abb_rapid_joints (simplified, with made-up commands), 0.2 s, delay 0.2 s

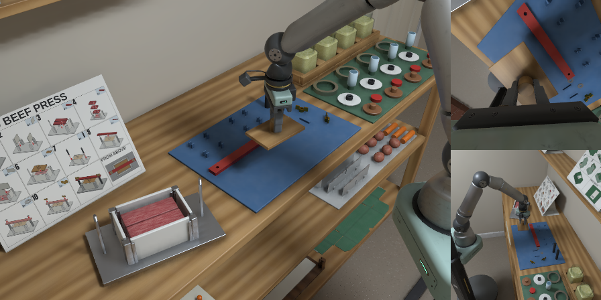R joints 57 24 19 110 -11 48 -35, 393 -310 165, -1 -1 -100, 6 -100 0, 30. Torso joints 582. Base. Camera 624 676 892, -7 -77 -63, -99 10 -1
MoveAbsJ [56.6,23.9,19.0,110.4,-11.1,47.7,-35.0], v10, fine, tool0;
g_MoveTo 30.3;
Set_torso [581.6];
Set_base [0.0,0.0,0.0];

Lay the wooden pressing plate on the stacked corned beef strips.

MoveAbsJ [46.2,27.6,21.2,102.1,-12.8,52.8,-20.0], v300, fine, tool0;
g_MoveTo 0.0;
